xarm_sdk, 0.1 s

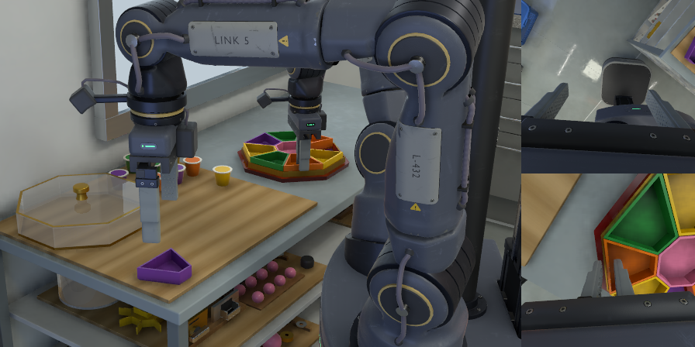R 223 -534 38, 0 0 -100, 26 -97 0, 16. L 386 198 265, 0 0 -100, 0 -100 0, 110. Base. Camera 202 1103 705, 6 -92 -39, -100 -7 2
right.set_servo_cartesian([222.6, -534.4, 37.9, -179.8, 0.2, 14.9])
right.set_gripper_position(122)
left.set_servo_cartesian([385.6, 198.5, 265.0, -180.0, 0.1, 0.0])
left.set_gripper_position(850)
base.move(0.0, 0.0, 0.0)

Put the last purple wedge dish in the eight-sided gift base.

right.set_servo_cartesian([223.0, -532.9, 46.5, -179.8, 0.2, 14.9])
left.set_servo_cartesian([385.4, 198.5, 265.1, -180.0, 0.1, 0.0])
base.move(0.0, -0.1, 0.0)
